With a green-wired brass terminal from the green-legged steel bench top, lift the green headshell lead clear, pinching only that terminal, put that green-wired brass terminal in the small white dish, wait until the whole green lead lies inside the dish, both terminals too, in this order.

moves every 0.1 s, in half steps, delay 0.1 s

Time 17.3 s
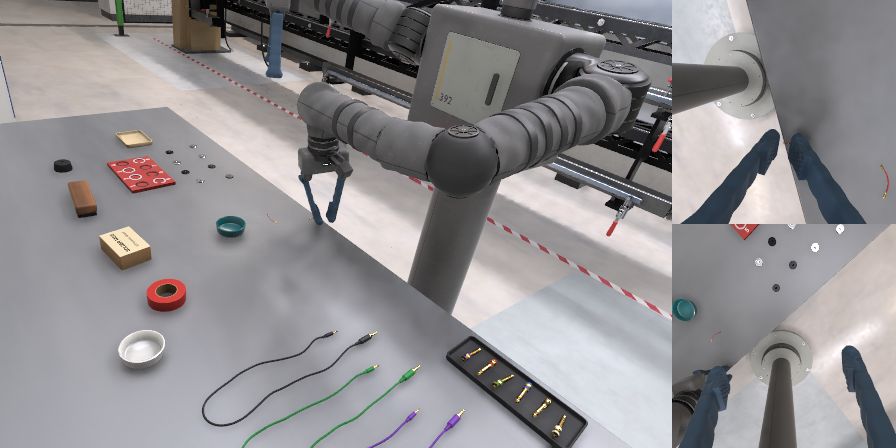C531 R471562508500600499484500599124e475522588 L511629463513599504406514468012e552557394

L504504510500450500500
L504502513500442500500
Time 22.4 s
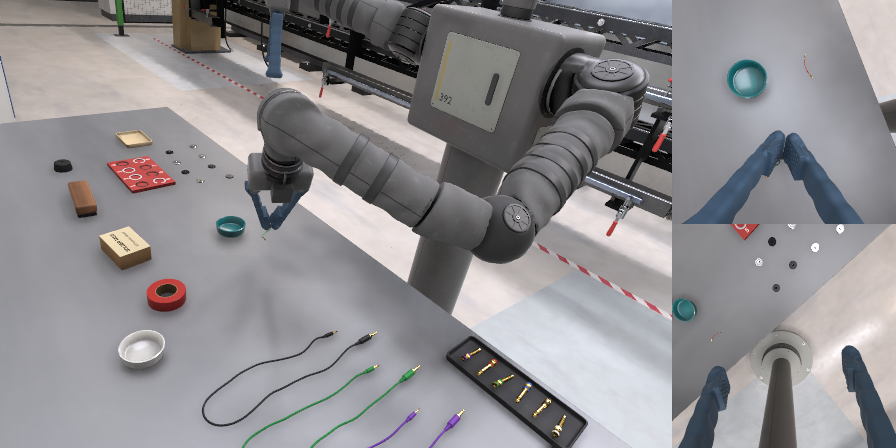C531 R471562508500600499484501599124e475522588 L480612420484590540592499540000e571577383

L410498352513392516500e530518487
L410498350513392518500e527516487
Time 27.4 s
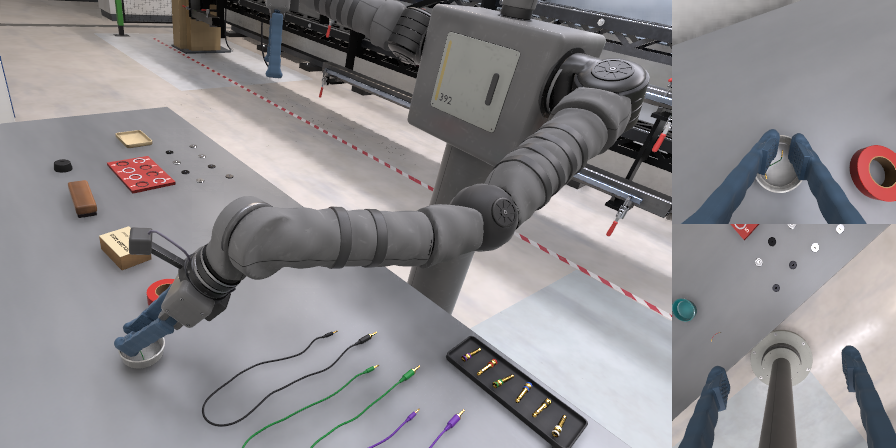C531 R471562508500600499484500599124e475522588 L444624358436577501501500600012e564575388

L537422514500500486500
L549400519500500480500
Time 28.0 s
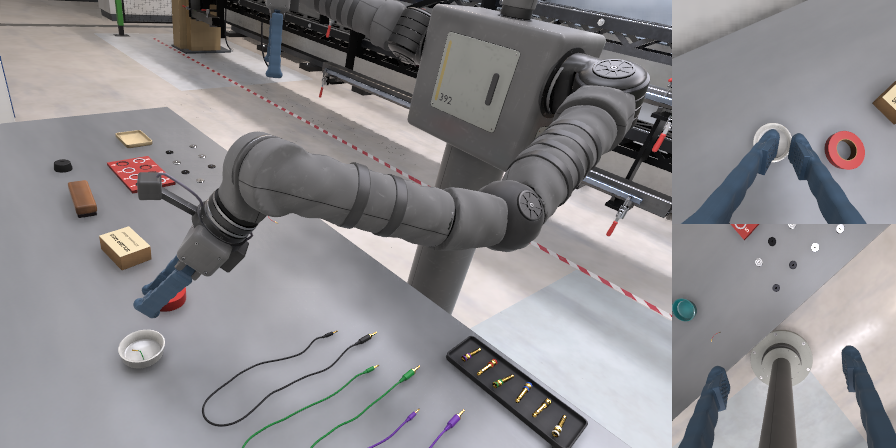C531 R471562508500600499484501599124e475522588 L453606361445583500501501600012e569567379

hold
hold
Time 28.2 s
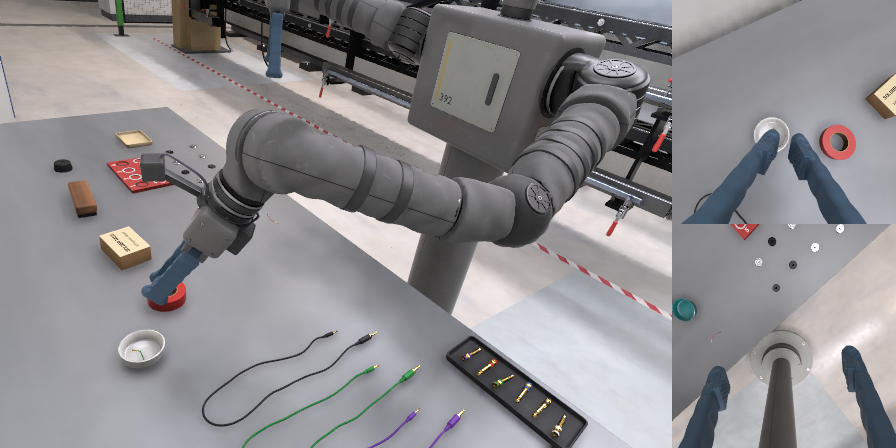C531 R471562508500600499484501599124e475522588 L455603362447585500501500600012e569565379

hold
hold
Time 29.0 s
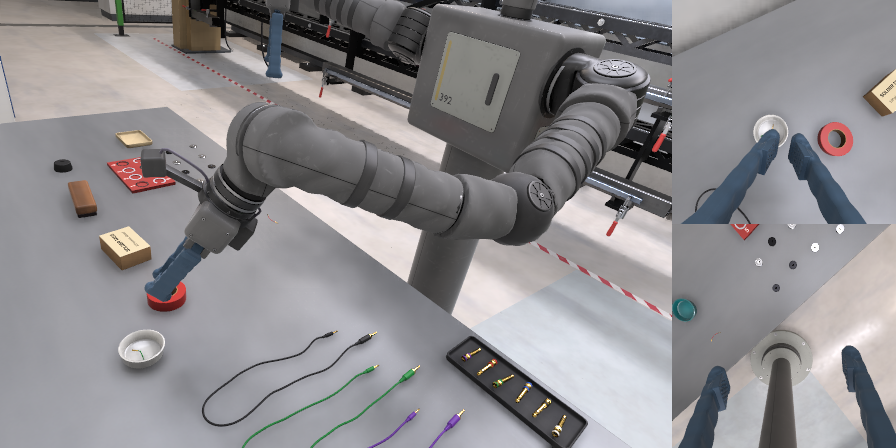C531 R471562508500600499484500599124e475522588 L455602362448585501501500600012e569565379

hold
hold
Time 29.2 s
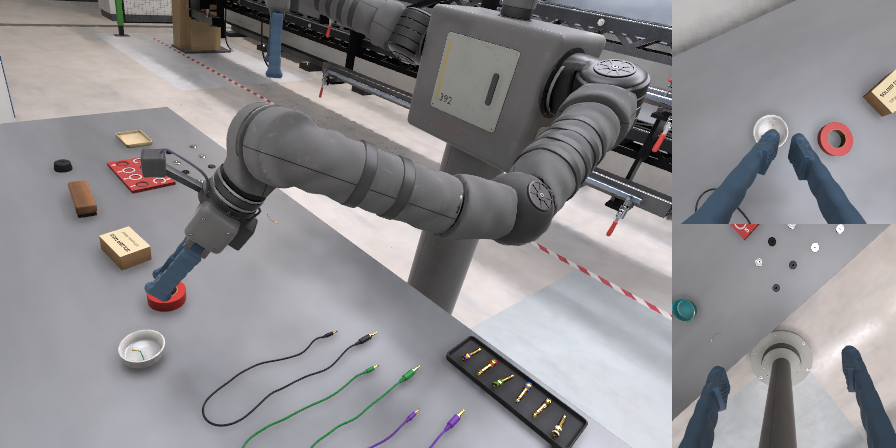C531 R471562508500600499484500599124e475522588 L455602362448585501501500600012e569565379

hold
hold
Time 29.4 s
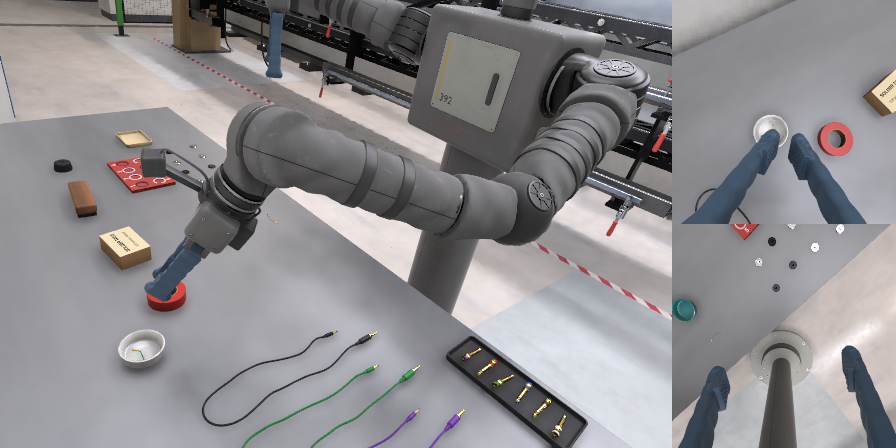C531 R471562508500600499484500599124e475522588 L455602362448585501501500600012e569565379

hold
hold
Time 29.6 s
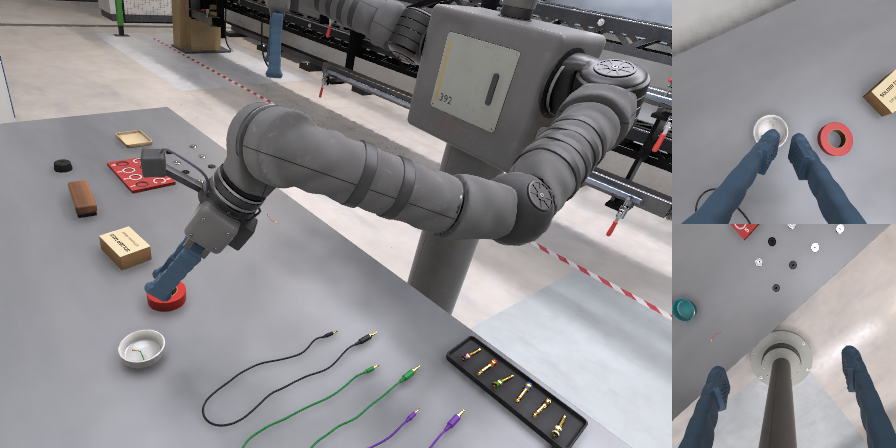C531 R471562508500600499484500599124e475522588 L455602362448585501501500600012e569565379

hold
hold
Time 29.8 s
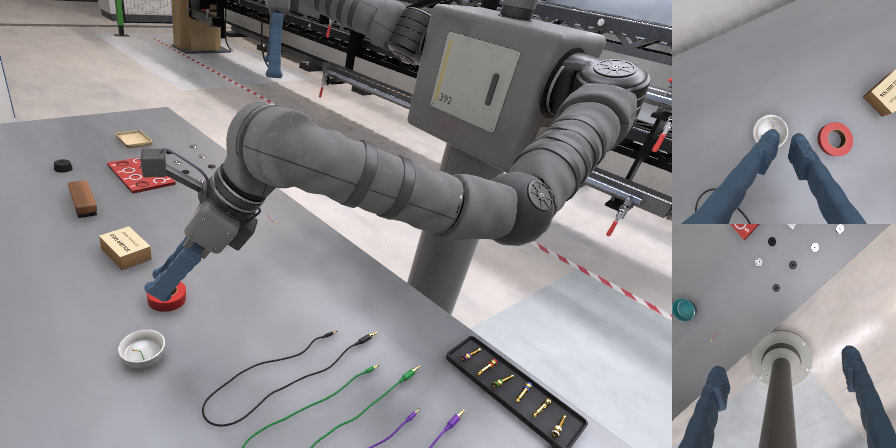C531 R471562508500600499484500599124e475522588 L455602362448585501501500600012e569565379

hold
hold
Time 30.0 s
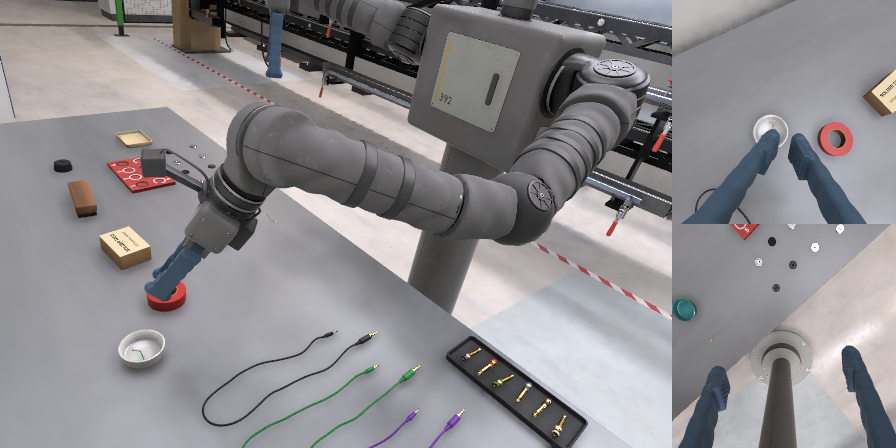C531 R471562508500600499484500599124e475522588 L455602362448585501501500600012e569565379

hold
hold
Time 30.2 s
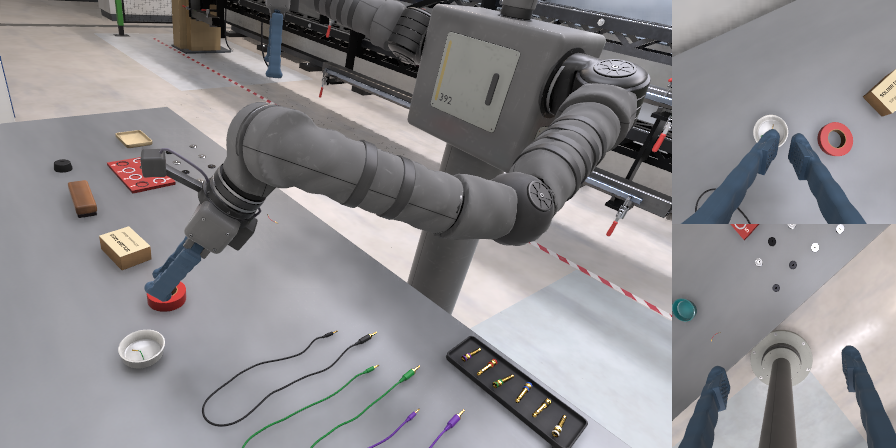C531 R471562508500600499484500599124e475522588 L455602362448585501501500600012e569565379

hold
hold
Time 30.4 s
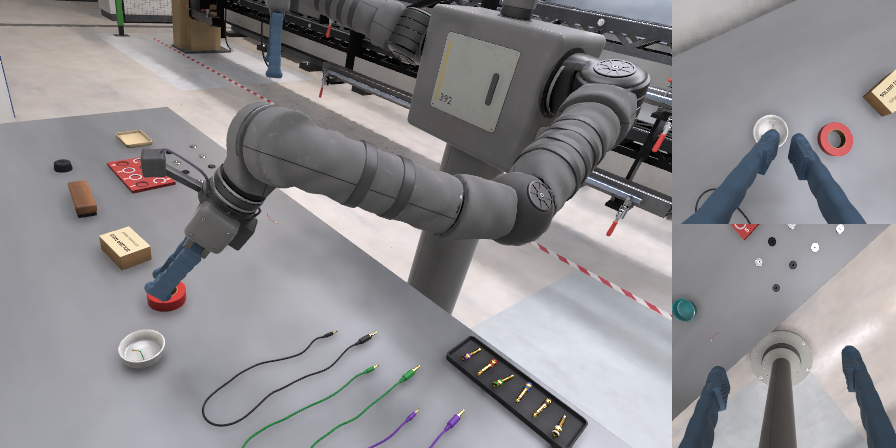C531 R471562508500600499484500599124e475522588 L455602362448585501501500600012e569565379

hold
hold
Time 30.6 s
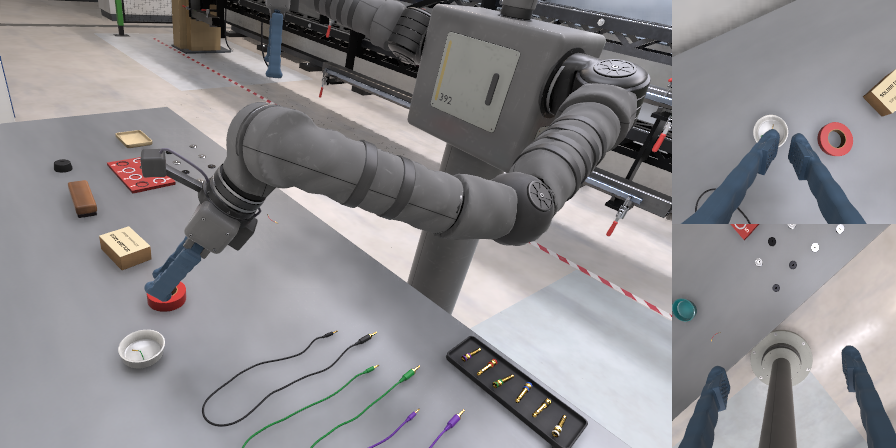C531 R471562508500600499484500599124e475522588 L455602362448585501501500600012e569565379

done
